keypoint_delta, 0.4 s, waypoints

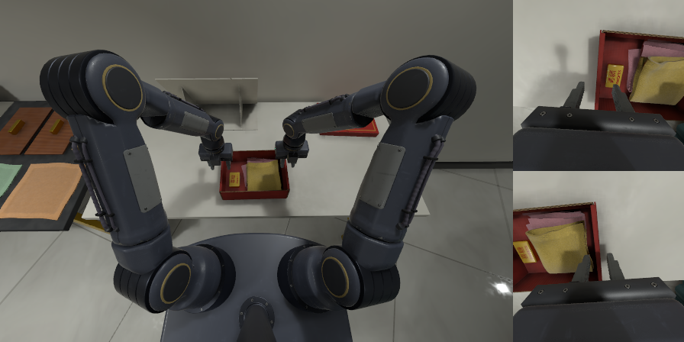R 122 661 413, 0 100 0, 100 0 4, 31. L -140 663 404, 0 100 0, 100 0 2, 52. Base. Head 0 60. Camera 779, 0 87 50, 100 0 0

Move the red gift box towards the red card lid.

R500534500500501500500501500 L500533501494500500506500498 B500500500 E500500
